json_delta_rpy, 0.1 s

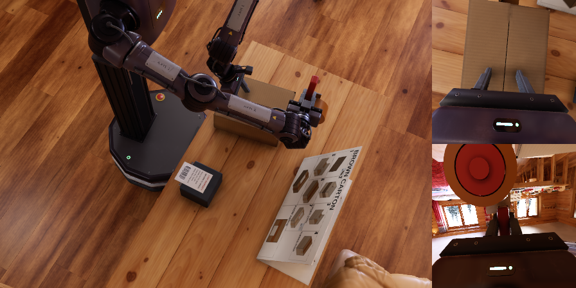R 652 3 255, -4 97 -26, -100 -4 1, 22. L 430 -12 119, 48 2 -88, 5 -100 0, 55. Base. Camera 665 -877 1624, -16 39 -91, 93 38 0

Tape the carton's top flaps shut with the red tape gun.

{"right": {"position": {"x": -2.0, "y": -0.3, "z": -1.0}, "rotation": {"roll": 0.0, "pitch": 0.3, "yaw": -0.1}, "grip": 0.00}}
